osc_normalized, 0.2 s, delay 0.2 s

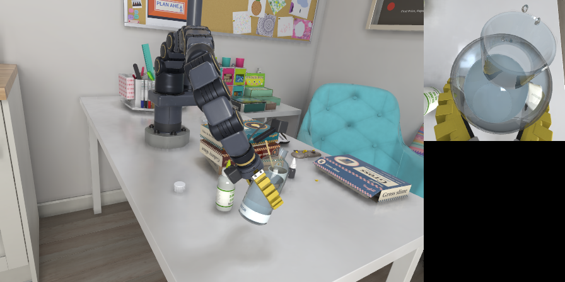R 574 -17 101, 11 56 -82, 99 -14 3, 58. Camera 947 -376 385, -80 49 -35, 49 87 9

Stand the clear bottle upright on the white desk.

[0.019, -0.068, -0.024, 0.125, -0.025, -0.196, 0.31]
